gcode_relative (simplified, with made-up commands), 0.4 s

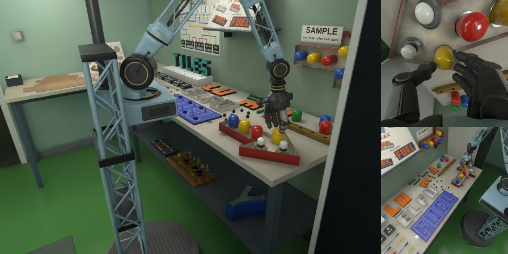R 630 -204 110, 14 0 -99, 26 97 3, 41, tips 0 -31 175, 30 33 178, 0 33 178, -30 33 178. Camera -163 -1074 630, 34 84 -42, 92 -39 -4

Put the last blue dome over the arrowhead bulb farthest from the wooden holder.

G91 G1 X51.6 Y9.5 Z0.2 A-0.6 B-0.7 C1.3 S65.5
M100 (thumb) 0.0 -1.5 -0.3
M100 (middle) 0.0 1.1 -0.7
